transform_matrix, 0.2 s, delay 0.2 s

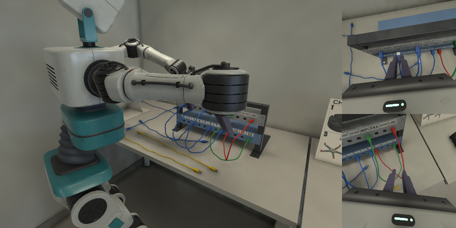R 476 -338 180, 48 -13 -87, -26 -97 0, 23. L 546 -44 184, 48 14 -87, 26 -96 -1, 13. Base. Camera -152 -754 530, 58 73 -36, 78 -62 0
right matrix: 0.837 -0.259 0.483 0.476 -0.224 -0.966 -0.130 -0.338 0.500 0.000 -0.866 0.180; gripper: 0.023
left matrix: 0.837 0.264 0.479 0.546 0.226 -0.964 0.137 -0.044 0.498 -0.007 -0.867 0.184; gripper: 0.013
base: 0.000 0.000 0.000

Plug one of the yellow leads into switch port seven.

right matrix: 0.837 -0.259 0.483 0.476 -0.224 -0.966 -0.130 -0.338 0.500 0.000 -0.866 0.181
left matrix: 0.836 0.265 0.481 0.556 0.228 -0.964 0.136 -0.045 0.500 -0.004 -0.866 0.184; gripper: 0.000
